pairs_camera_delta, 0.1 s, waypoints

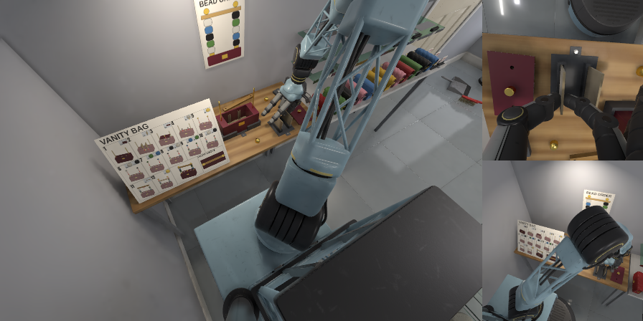R 226 -244 982, -7 54 84, -87 38 -32, 0, tips 0 -13 175, 30 119 162, 0 8 178, -30 119 162. Camera 799, 0 -51 -86

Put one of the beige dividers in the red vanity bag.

position x=-1 y=-8 z=-13 rotation rx=+0.1 ry=+0.3 rz=+0.4 thumb thumb_x=+0 thumb_y=+17 thumb_z=-8 index index_x=+0 index_y=-8 index_z=+6 middle middle_x=+0 middle_y=-28 middle_z=-15 ring ring_x=+0 ring_y=-8 ring_z=+6
